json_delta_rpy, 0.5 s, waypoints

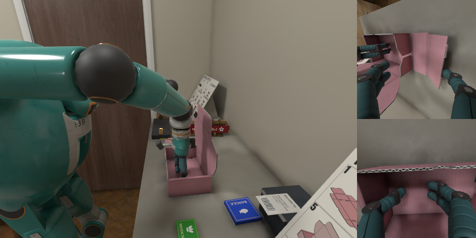R 481 -103 28, 0 0 -100, -3 100 0, 44, tips 0 -31 146, 12 30 147, -12 30 147. L 497 115 83, 12 -56 -82, 5 82 -56, 109, tips 0 64 146, 12 -63 147, -12 -63 147. Base. Camera 430 -646 425, 8 94 -33, 100 -9 -2

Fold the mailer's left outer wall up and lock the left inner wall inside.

{"right": {"position": {"x": 0.3, "y": -1.9, "z": -25.2}, "rotation": {"roll": 0.0, "pitch": -0.1, "yaw": 0.0}, "thumb": {"thumb_x": 0.0, "thumb_y": -0.1, "thumb_z": 0.4}, "index": {"index_x": 0.0, "index_y": -0.1, "index_z": 0.1}, "middle": {"middle_x": 0.0, "middle_y": -0.6, "middle_z": -0.5}}, "left": {"position": {"x": 1.1, "y": -21.2, "z": -34.5}, "rotation": {"roll": 0.0, "pitch": -0.1, "yaw": 0.0}, "grip": 0.75, "thumb": {"thumb_x": 0.0, "thumb_y": -1.4, "thumb_z": -0.4}, "index": {"index_x": 0.0, "index_y": 10.9, "index_z": -0.9}, "middle": {"middle_x": 0.0, "middle_y": 12.5, "middle_z": -0.9}}, "base": {"forward": 0.0, "left": -0.1, "turn_left": 0.0}}
